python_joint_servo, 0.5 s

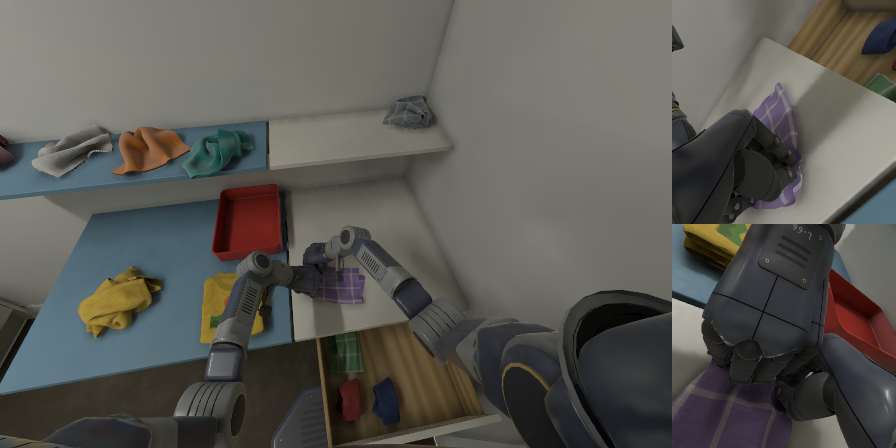R joints 6 29 -33 49 52 -53 -67, 515 -19 775, 1 2 -100, 35 94 2, 0, tips 17 48 120, 16 60 125, 3 53 124, -12 52 122, -28 54 109. L joints -16 18 7 59 41 -73 -105, 445 4 778, 16 -9 -98, 17 98 -6, 0, tips 15 -38 123, 22 -50 126, 4 -45 125, -12 -47 122, -27 -49 109. Torso joints 695. Base. Head -10 52. Camera 110 -18 1549, 60 -10 -79, -17 -98 0
right.servo_j([0.102, 0.503, -0.575, 0.853, 0.905, -0.930, -1.171])
right.gripper.move(0.000)
right.move_thumb(0.017, 0.048, 0.120)
right.move_index(0.016, 0.060, 0.125)
right.move_middle(0.003, 0.053, 0.124)
right.move_ring(-0.012, 0.052, 0.122)
right.move_little(-0.028, 0.054, 0.109)
left.servo_j([-0.287, 0.316, 0.125, 1.037, 0.714, -1.267, -1.828])
left.gripper.move(0.000)
left.move_thumb(0.015, -0.038, 0.123)
left.move_index(0.022, -0.050, 0.126)
left.move_middle(0.004, -0.045, 0.125)
left.move_ring(-0.012, -0.047, 0.122)
left.move_little(-0.027, -0.049, 0.109)
torso.move(0.695)
base.move(0.000, 0.000, 0.000)
head.move(-0.174, 0.906)

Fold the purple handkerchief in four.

right.servo_j([0.099, 0.505, -0.577, 0.838, 0.899, -0.925, -1.172])
right.move_thumb(0.020, 0.074, 0.105)
right.move_index(0.020, 0.036, 0.115)
right.move_middle(0.004, 0.045, 0.120)
right.move_ring(-0.012, 0.051, 0.121)
right.move_little(-0.028, 0.053, 0.109)
left.servo_j([-0.286, 0.317, 0.125, 1.036, 0.714, -1.268, -1.829])
left.move_thumb(0.021, -0.072, 0.103)
left.move_index(0.018, -0.025, 0.113)
left.move_middle(0.005, -0.036, 0.119)
